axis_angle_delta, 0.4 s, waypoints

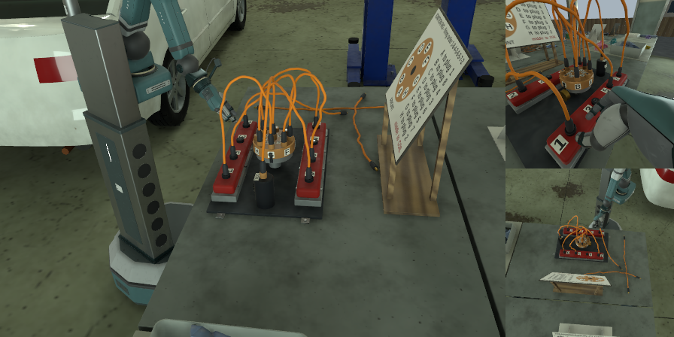R 104 -465 958, 51 -34 -79, -66 -75 -10, 17, tips 15 24 124, 15 69 126, 6 44 74. Base. Camera -853 -1511 1660, 59 60 -55, 68 -73 -7

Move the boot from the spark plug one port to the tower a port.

position: 2.8 -2.1 -1.8; rotation: -0.93 -0.09 0.35 8.1; gripper: 1.7; thumb: 0.0 0.0 0.0; index: 0.0 0.0 0.0; middle: 0.0 0.0 0.0
base: 0.0 0.0 0.0
